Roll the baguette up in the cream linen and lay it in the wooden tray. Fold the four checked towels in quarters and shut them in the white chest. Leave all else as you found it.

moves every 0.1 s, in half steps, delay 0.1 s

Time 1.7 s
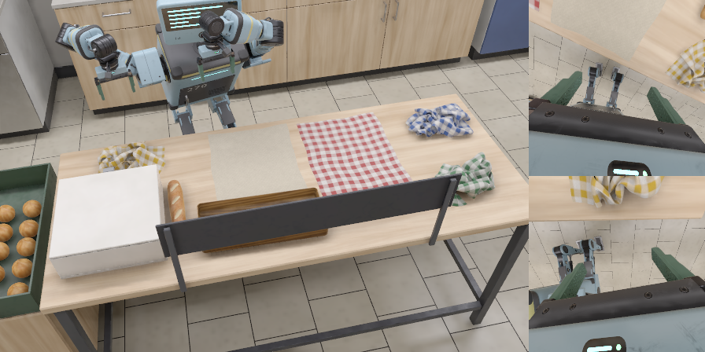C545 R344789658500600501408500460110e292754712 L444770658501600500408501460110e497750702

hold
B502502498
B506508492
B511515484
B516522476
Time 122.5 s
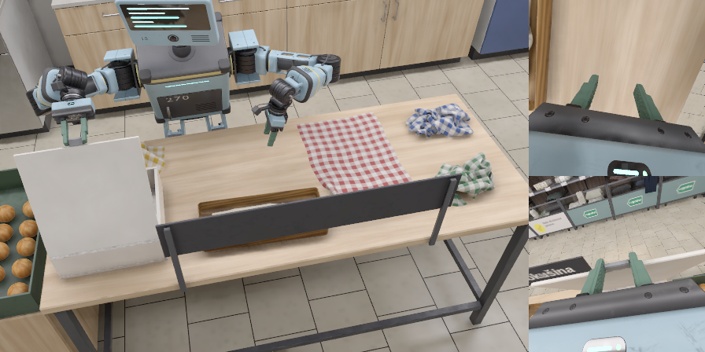C545 R358728517518534408402499481040e298755607 L490808608474597495481500598060e551773670

R508494430486500497500
R508496432488500497500
R508498430488500497500
R508502430488500497500
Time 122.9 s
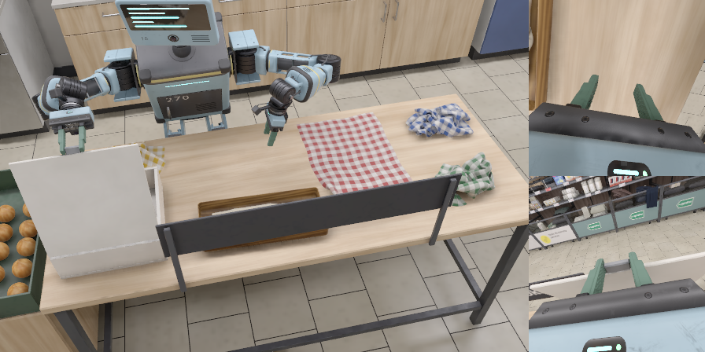C545 R361724504518524405402500481040e305755602 L490808608474597495481500598060e551772670

R508504430488500497500e535502482
R505506436488500497500
R500510458
R497510480
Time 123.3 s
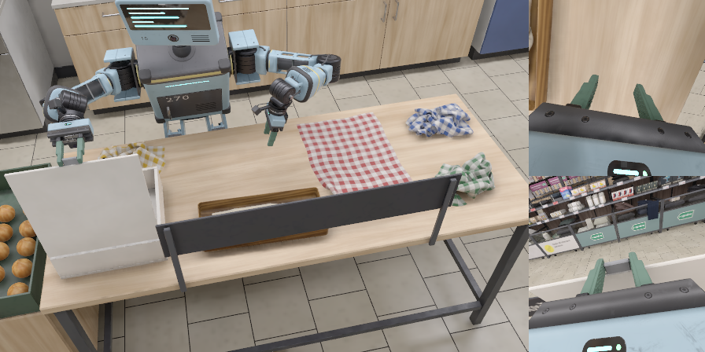C545 R363723492519516403402500481040e313755597 L490808608474597495481500598060e551772670

hold
hold
R501508480498500498500
R506504466494500498500
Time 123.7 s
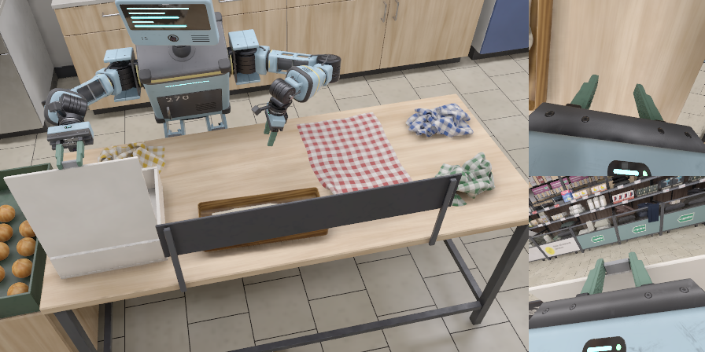C545 R364723489519514403402500481040e314755597 L490808608474597495481500598060e551772670

R508504460494500498500
R506504462494500498500
R503504476
R501504490
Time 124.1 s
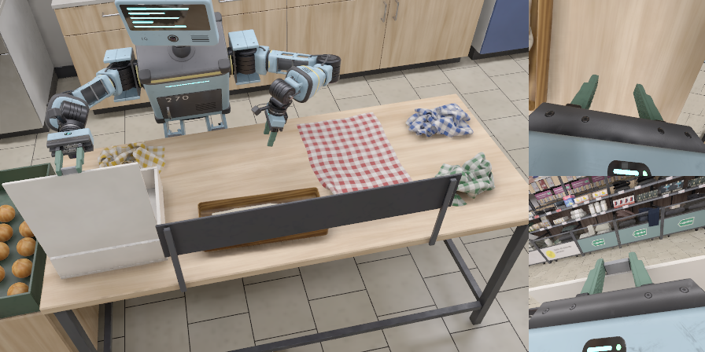C545 R365723482519509402402500481040e320756595 L490808607474597495481500598060e551772670

hold
hold
R503504484498500498500
R504506472496500498500
R506506468494500498500
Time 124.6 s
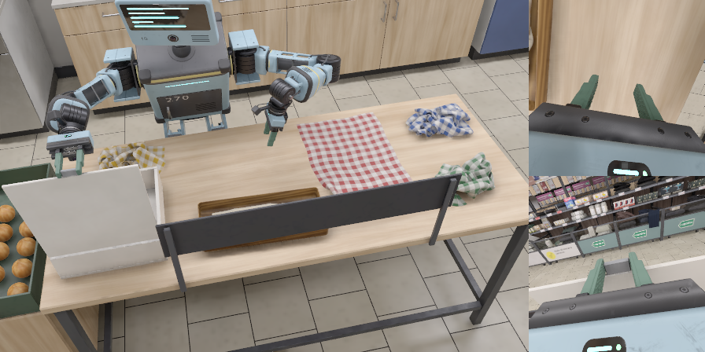C545 R365723481519508402402500481040e322756594 L490808607474597495481500598060e551772670

R504506470494500498500
R503506480
hold
hold
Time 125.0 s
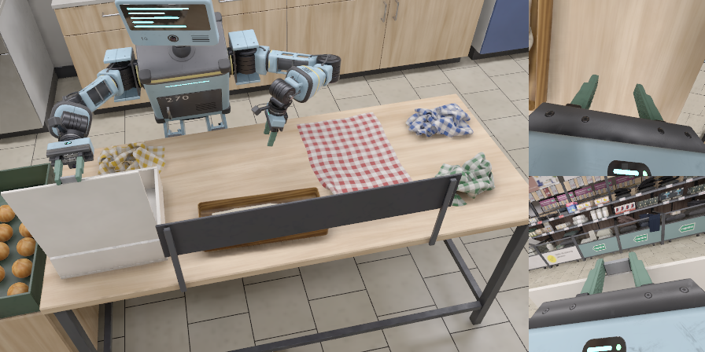C545 R367724475519505402402500481040e327756592 L490808607474597495481500598060e551772670

hold
R501506484498500498500
R504508472496500498500
R504508468
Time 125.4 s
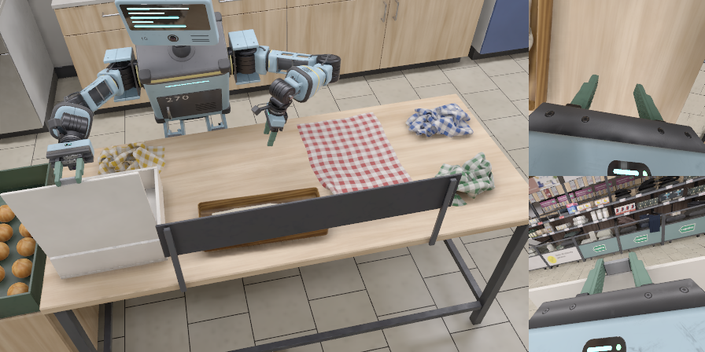C545 R367724474519504402402499481040e328756592 L490808607474597495481500598060e551772670

R504510470
R501508474
hold
hold
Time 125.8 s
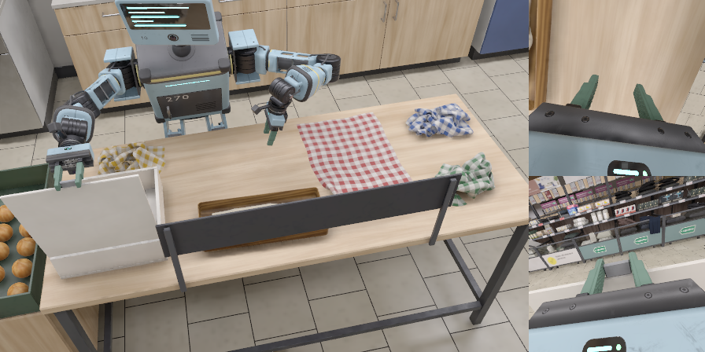C545 R368725471519503402402499481040e334754591 L490808608474597495481500598060e551772670

hold
R498508494
R496506502
R498506504
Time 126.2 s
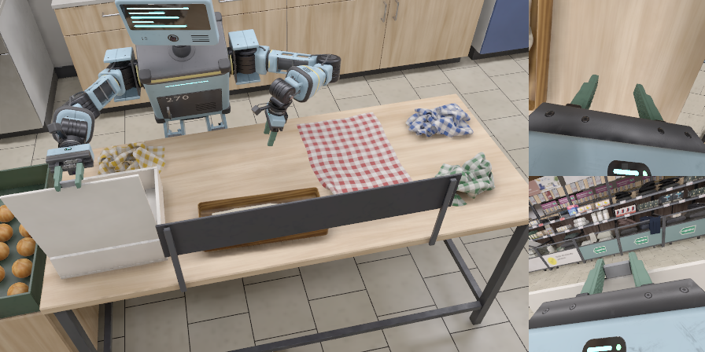C545 R368724471519503402402500481040e334755591 L490808608474597495481500598060e551772670

hold
hold
hold
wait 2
R498508500502500500526
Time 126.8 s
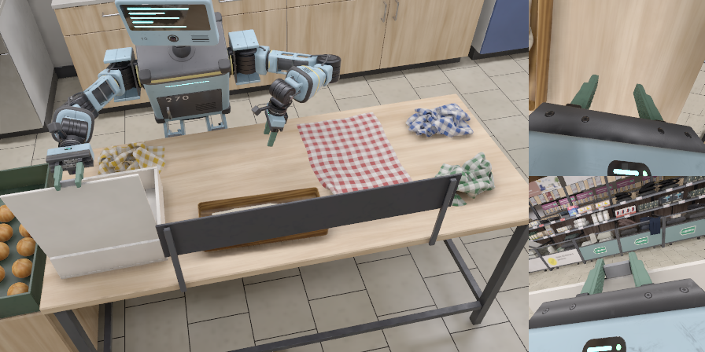C545 R368724471519502402402500481040e332755591 L490808607474597495481500598060e551772670

hold
hold
hold
R500498502
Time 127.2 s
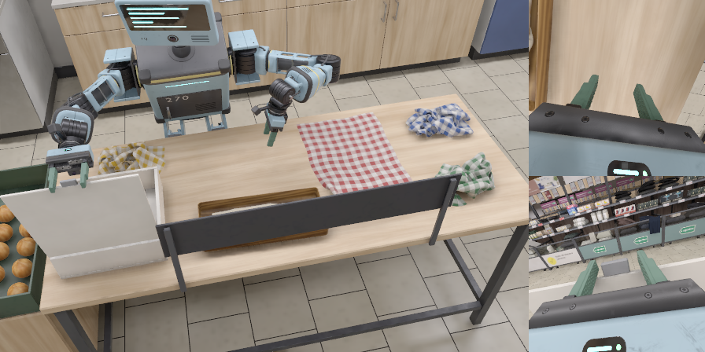C545 R367725471519503402402500481066e332756591 L490808607474597495481500598060e551772670

R499498510
R497500520e468502504
R494502532
R492500544
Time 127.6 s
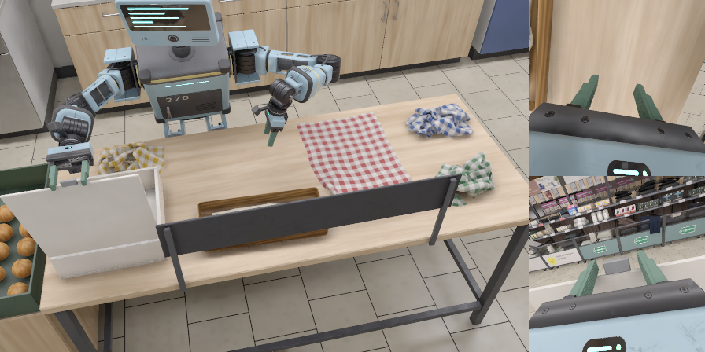C545 R367725473519503402402500481066e329756592 L490808607474597495481500598060e551772670

R491502550
R491500554502500500500
R491508556512498503500
R491516558524498505500
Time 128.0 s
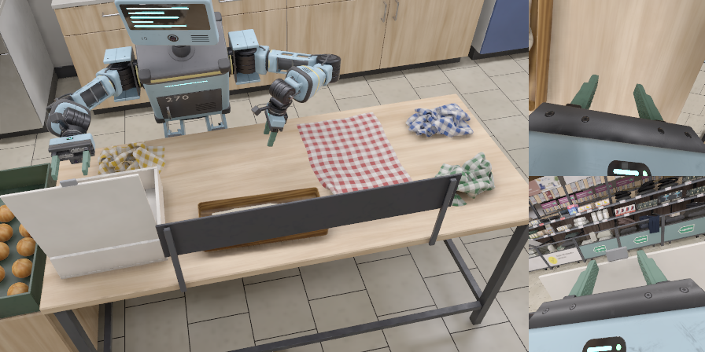C545 R365725484519503402402500481066e316759595 L490808607474597495481500598060e551772670

R492522566528500506500e463484520
R494530572528500506500e459484526
R494538576528500506500e461490524
R494542582530500506500
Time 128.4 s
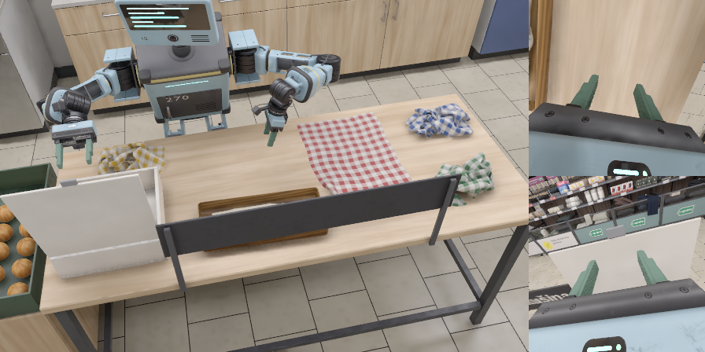C545 R363729498519521404402500481066e307757600 L490808607474597495481500598060e551773670

R495542586530498506500
R495548584528498506500
R496548582528500506500
R498548582530500506500
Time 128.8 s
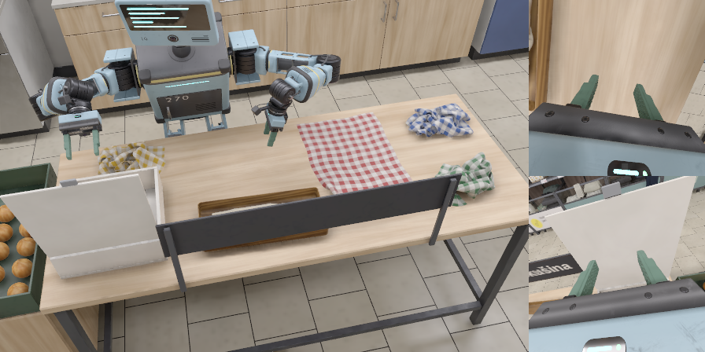C545 R361739516518541411402500480066e299758605 L490808607474597495481500598060e551772670

R498544576530500506500e481492517
R498540568528500504500
R497536558528500504500
R497532550530500506500
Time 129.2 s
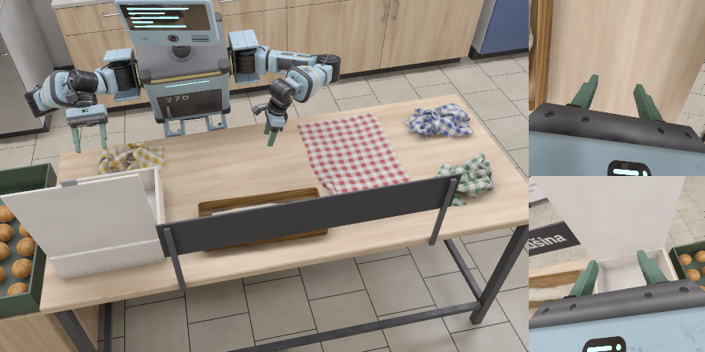C545 R361747531515557420402499481066e294757609 L490808607474597495481500598060e551772670

R498524536530500506500
R501516524526500505500
R501508512516500503500
hold
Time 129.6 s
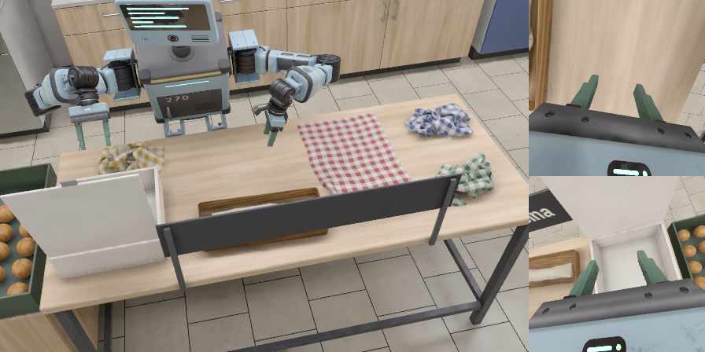C545 R360754541513575435402500481066e296755608 L490808607474597495481500598060e551772670

hold
hold
hold
B496499500
B485500500
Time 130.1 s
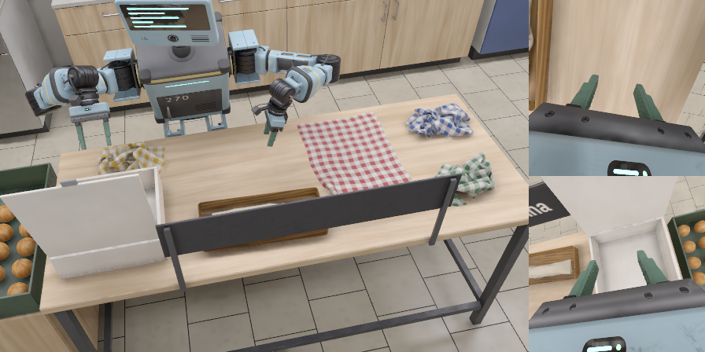C545 R360754542512577437402500481066e296755608 L490808607474597495481500598060e551772670

B470500500
B457500500
B447500501
B443500501
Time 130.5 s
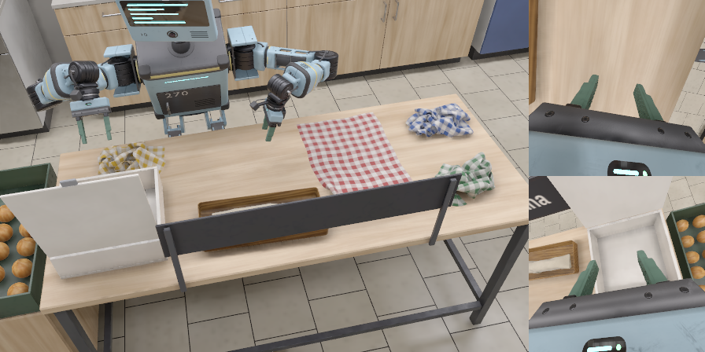C545 R358754552512577437402500481066e294755619 L488808618474597495481500598060e548772681

B444501500
B451501500
B460500500
B474500500
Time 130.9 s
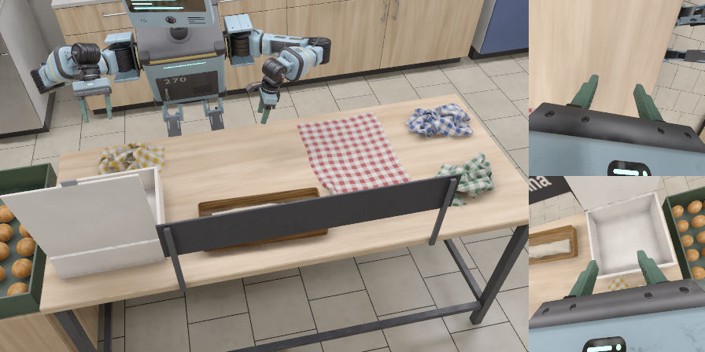C545 R354754577512576437402500481066e290755642 L484808643474597495481500598060e544772705

hold
hold
hold
hold
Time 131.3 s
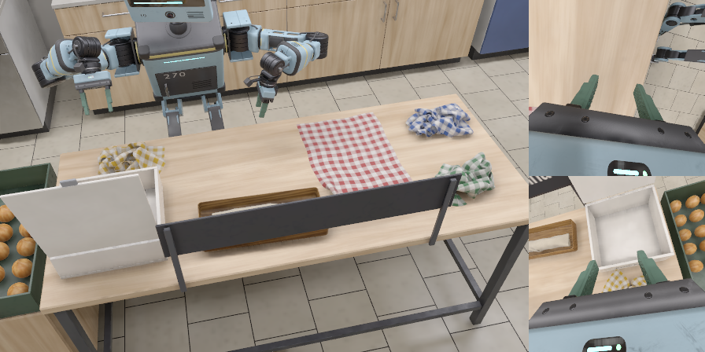C545 R352754583512576437402500481066e289755649 L482808649474597495481500598060e543772712

hold
hold
hold
hold
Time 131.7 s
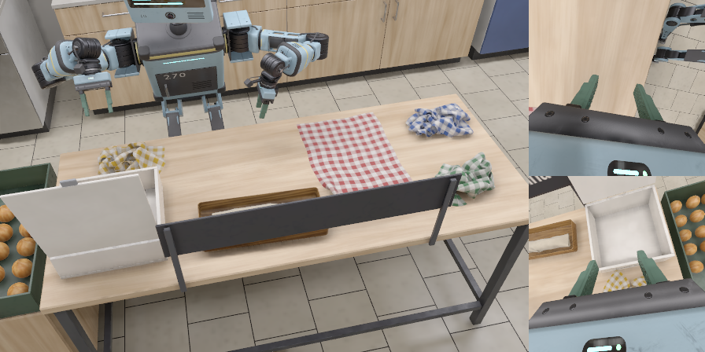C545 R353754583512576437402500481066e289755649 L482808649474597495481500598060e543772711

R499508510510500503506
R497518522520500503511
R498532532522500503500
R498544544522500505506
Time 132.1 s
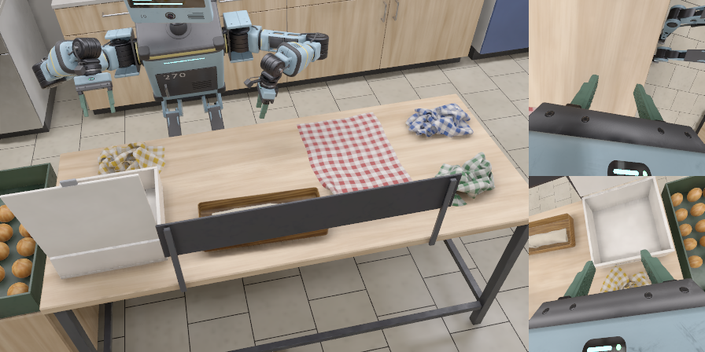C545 R352756585511581443402500481077e289755648 L482808649474597495481500598060e543772712

R495556558524500505500
R494564568524500505505
R494568572524500505500
R494574576524500503506e475518519
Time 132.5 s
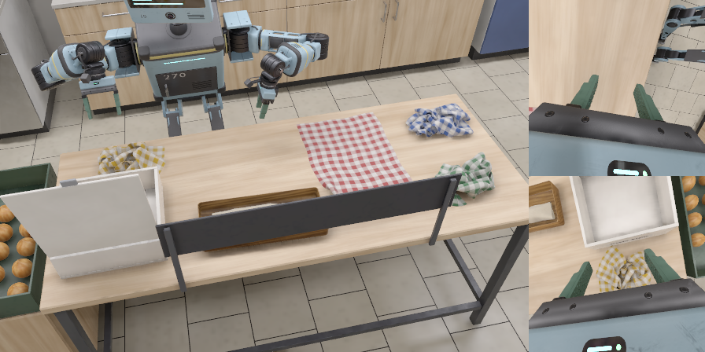C545 R351767597508590457402500481088e287758650 L483808648474597495481500598060e543772712

R494574578524500503500
R494574578524500505505
R494570574524500505500
R494566570524500503506
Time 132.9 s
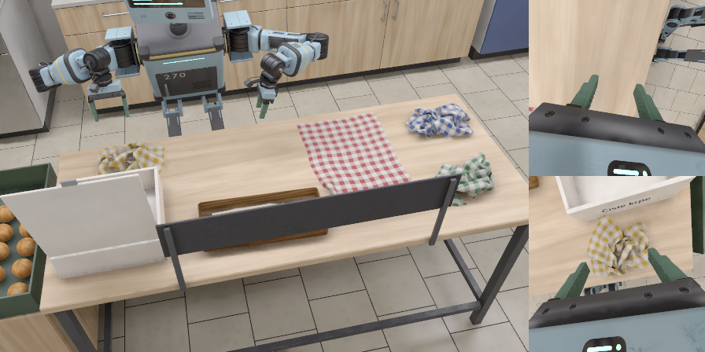C545 R350781612506595471402500481099e281763654 L482808648474597495481500598060e543772712

R495554562524500503500
R495546554524500505505
R498532538524500505500
R499520526522500503500
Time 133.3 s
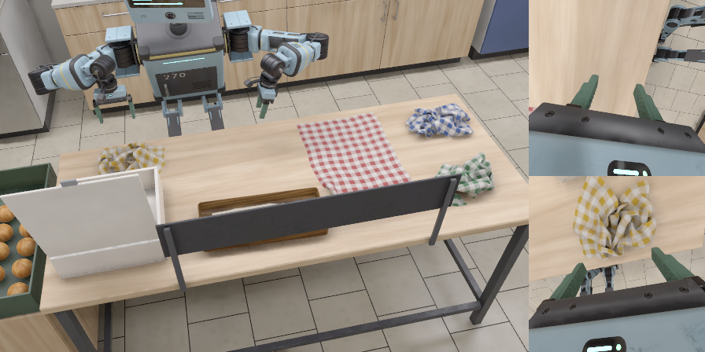C545 R349796627502599489402500481110e278767656 L482808648474597495481500598060e543772712

R499510512514500503500
R500504504
hold
hold
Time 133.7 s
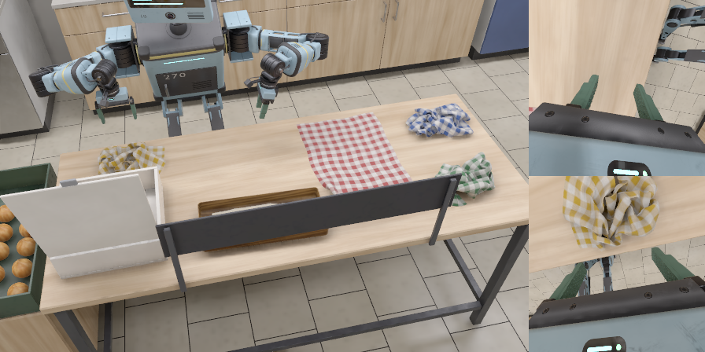C545 R349798631500600500402500481110e279768655 L483808648474597495481500598060e543772712

R498500498500490500495 L496500500502488498500
R498500496500478500500 L488502497504476498497
R494498492500476500494 L478502497504470496500
R493498490500476500494 L470502496504470496500
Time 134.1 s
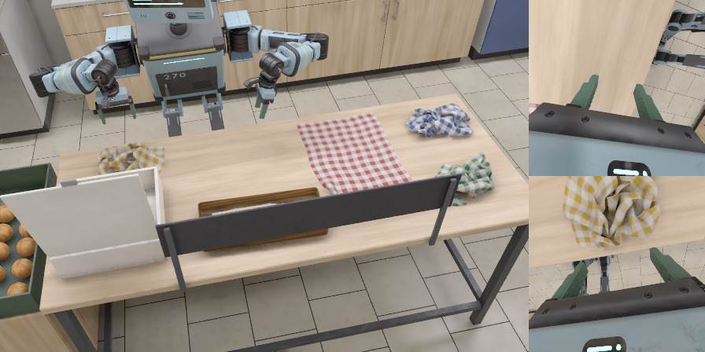C545 R348798631500600500404500473105e279769655 L481808648476597494472499596058e543772711

R491498487498476498500e496496506 L460504496504470496500
R489498483498476498494e494496508 L452506493504472498497
R487498479500476500500 L442504493504472498500
R487500479500474500493 L436504493504470496500
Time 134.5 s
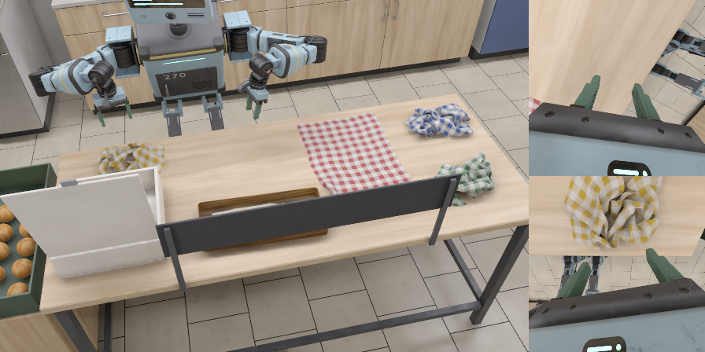C545 R346798628500600500410500456093e278768656 L473809647480598492451497587054e540772704

R485500477500474500500 L428508492504470496500e465488436
R481498475498476500495 L424508492504470498497e456488431
R481496473498476500500 L418508490504470498500e452488429
R481498473500476500495 L414508489506470496500e442486425
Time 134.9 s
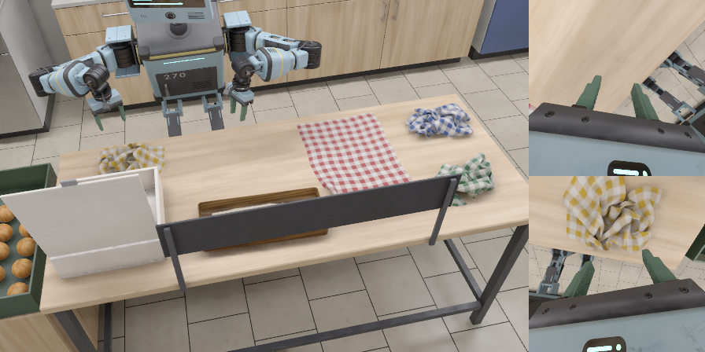C545 R343798623500600500420500440081e278769656 L457810646484598491433495574051e533769690

R481498473500476500500 L410508489504470496500
R482498471498476500495 L408510489504472498500
R482498471498476502500e500492500 L408512489504472498500
R481496473500476502495e498486502 L406512489504470498496
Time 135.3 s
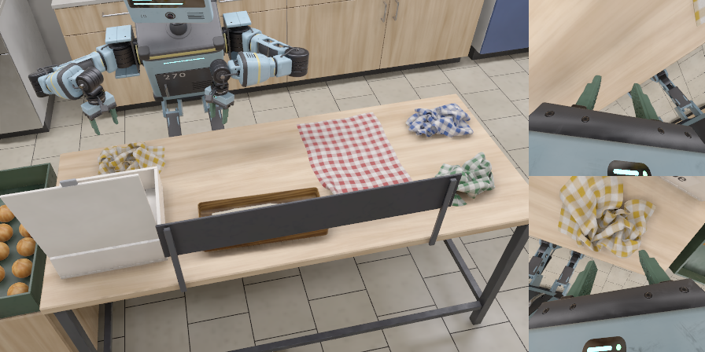C545 R339797617500600500433500426071e277770657 L438812644488599492419495558051e518767674

R481496473500476500500e498490502 L406512489504470498500
R481498473498476500496 L406512489504470498500
R481498473498476500500 L408512489504470496500
R481498473500476500495 L412514489504470496497e406494465
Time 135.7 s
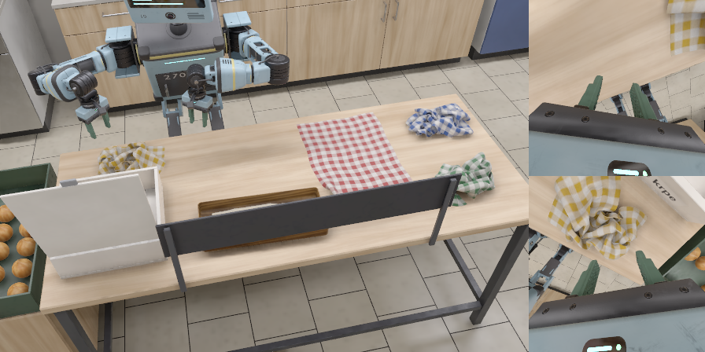C545 R335797611500600500447500415062e277768657 L417815642492599494408495538047e498766661

R483498475500476500500 L416516489504472498500e411494473
R487498479500476500495 L420516490504472498500
R487498481498474500500 L424516492504470498500
R489498483498474500495 L430516492502470498497
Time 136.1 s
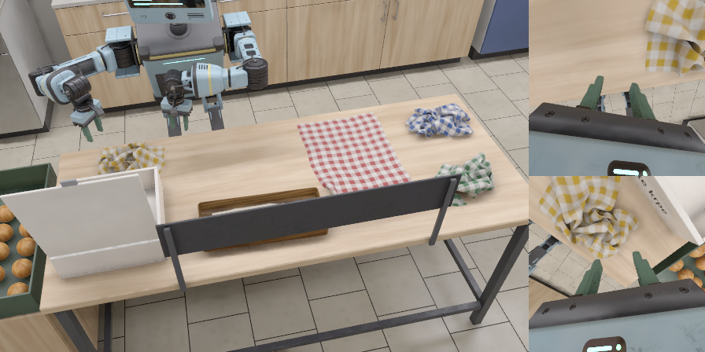C545 R331796606500600501464501407052e278768656 L399819640496600496401497516044e478765655

R491500485500476500500 L438518491502472498500
R493498488500476500495 L446518491504472498500
R494498492498476500500 L454518494504470498500
R498500496498478500500 L462520496504472498500
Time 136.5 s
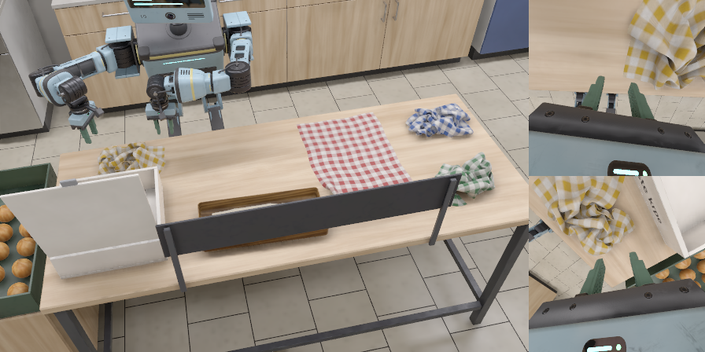C545 R329796602500600501482501402042e279768655 L385822638499600498400498494041e463767653

R498500498500486500500 L468528496502484498500
L472536494
L476544495e476516503
L480552495
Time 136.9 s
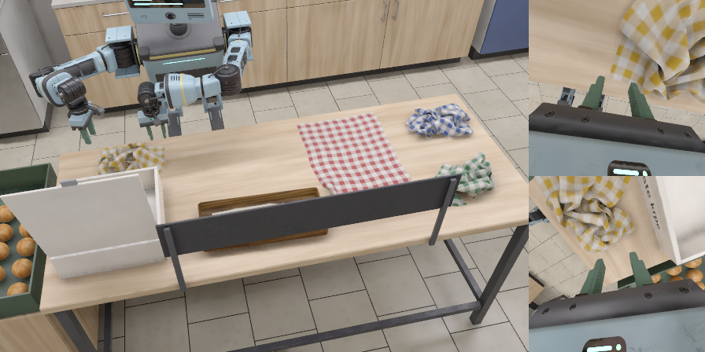C545 R329796602500600500493500400042e279768655 L378827638500600500402500481041e454771653

L484550495
L490542497
L496530498
L498524500
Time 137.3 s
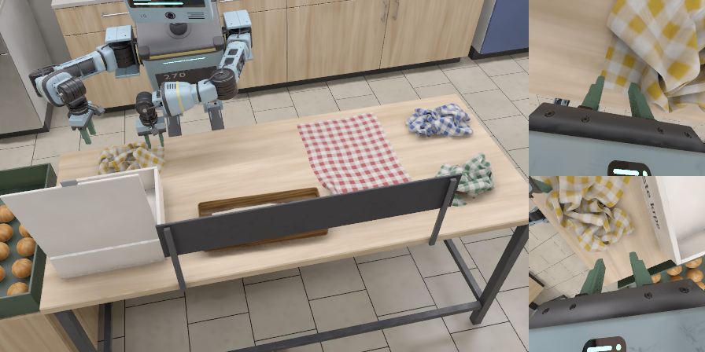C545 R329796602500600500493500400042e279768655 L374838637500600500402500481041e450776654

L500518500
L500514500
L500512500
L500508500
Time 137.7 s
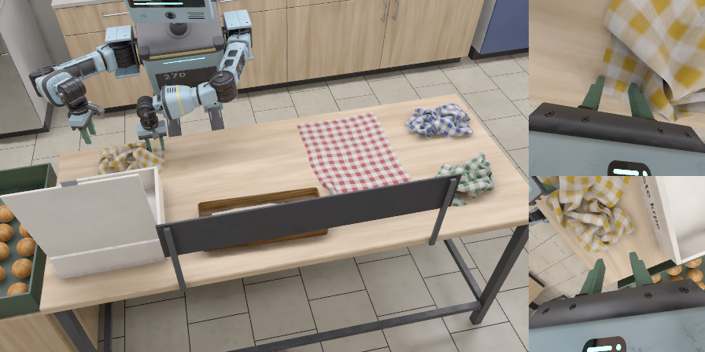C545 R329796602500600500493500400042e279768655 L374843636500600500402500481041e449779654

L502508500500500500497
hold
L500508500500500500490
hold
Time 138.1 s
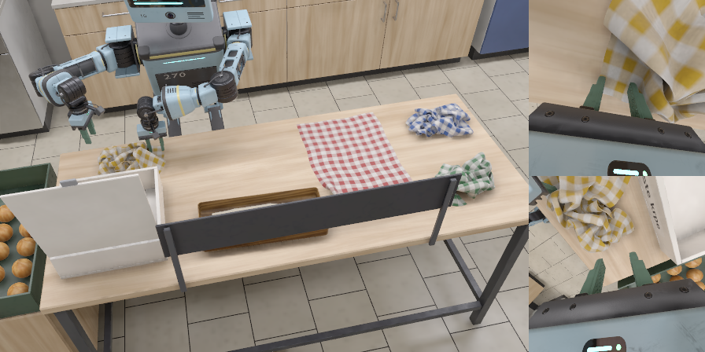C545 R329796602500600500493500400042e279768655 L374843636500600500402500481032e450779654

L500508500500500498509
hold
hold
hold
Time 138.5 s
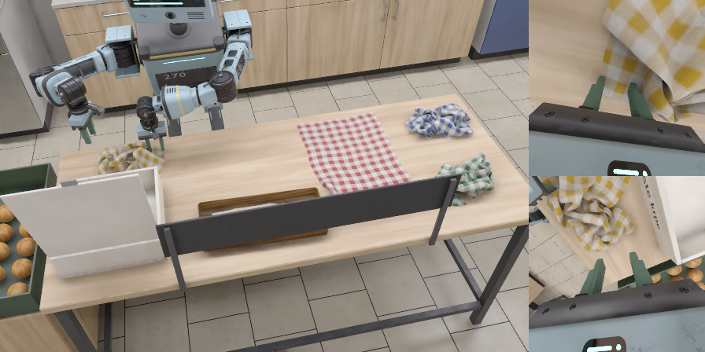C545 R329796602500600500493500400042e279768655 L374843636500600500402500481040e449779654

hold
hold
R500500498
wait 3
L502508500502500500492
hold
hold
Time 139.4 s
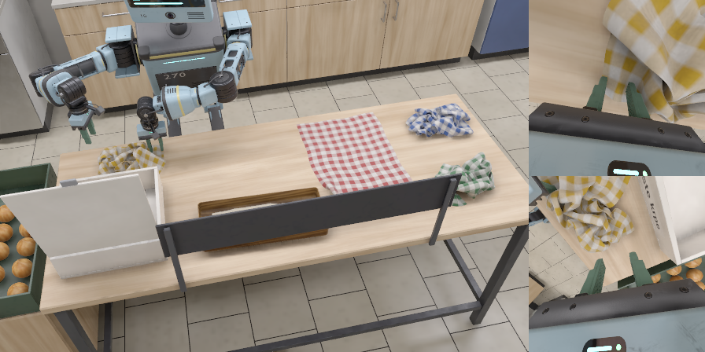C545 R329796602500600500493500400042e279768655 L374843636499600500402500481032e449779654

hold
L502508500500500500494
hold
hold
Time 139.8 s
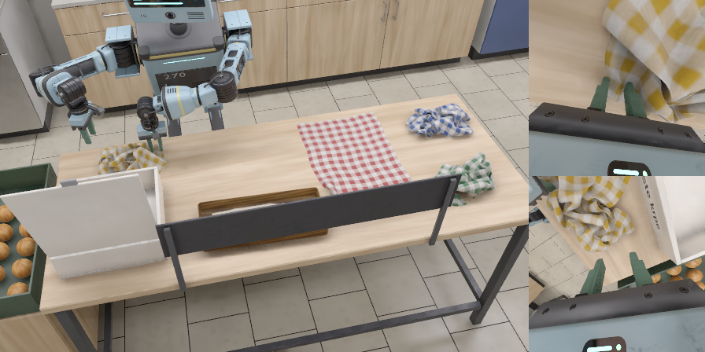C545 R329796602500600500493500400042e279768655 L374843636499600500402499481026e450779654

hold
L500508500500500498493
hold
hold
hold
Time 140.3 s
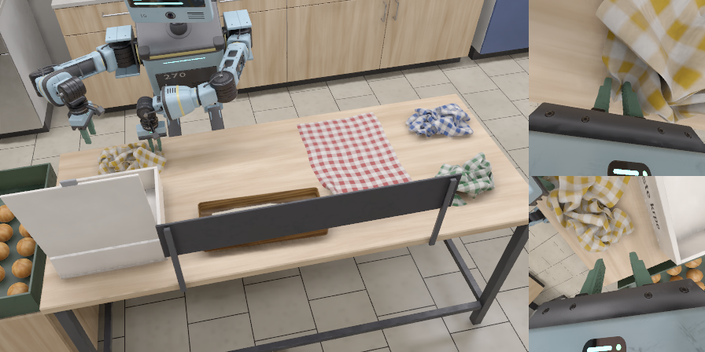C545 R329796602500600500493500400042e279768655 L374843636500600500402500481019e449779654

L502508500500500500493
hold
hold
hold
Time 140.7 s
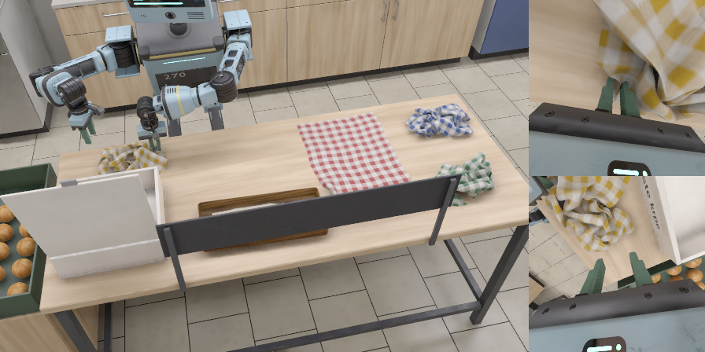C545 R329796602500600500493500400042e279768655 L374843636500600500402500481013e449779654

L502508500500500500494
L502508500500500500494
L502508500
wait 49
L504500500500510504500
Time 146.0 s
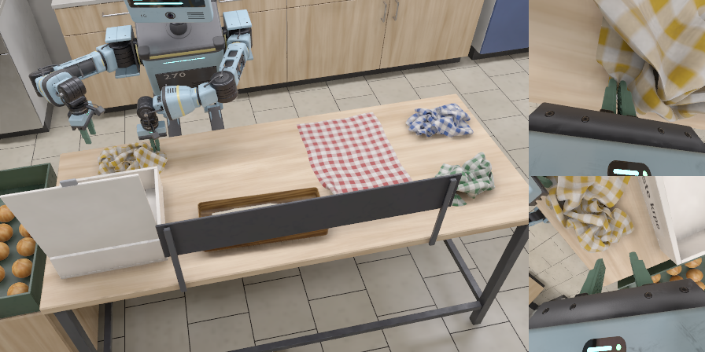C545 R329796602500600500493500400042e279768655 L374843636499600500402499481005e450779654

L506492502498518508500
L508482502497522512495
L508472504495524512500
L510472505495524512500e538484496
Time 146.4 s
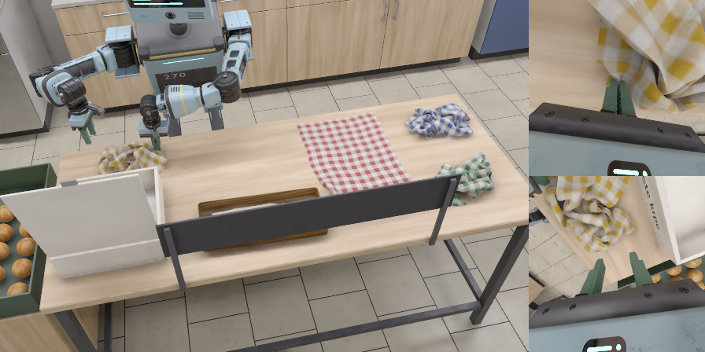C545 R329796602500600500493500400042e279768655 L375841637494600499401494492003e454779653

R500502500500498502500 L512476505495522512500
R506504498498486504500 L514482505493522510500
R514506497496474506500e504488494 L514488505492522508500
R524512495498468508500e511484491 L514494507490522507500
